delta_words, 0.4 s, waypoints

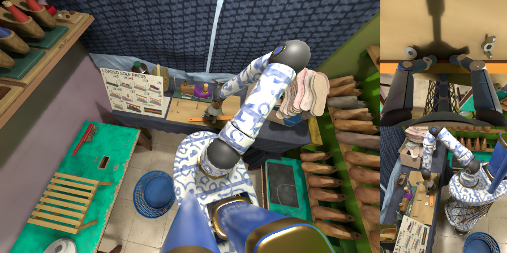R 157 792 422, 0 100 0, 89 0 -45, 33, tips 0 -24 146, 20 11 147, -23 13 148. Base. Head -15 66. Camera 1570, 0 91 41, 100 0 0

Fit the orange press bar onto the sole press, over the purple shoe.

R up 43 cw 1 close 15t500508497i488500496m519490491 B500500500 E500500
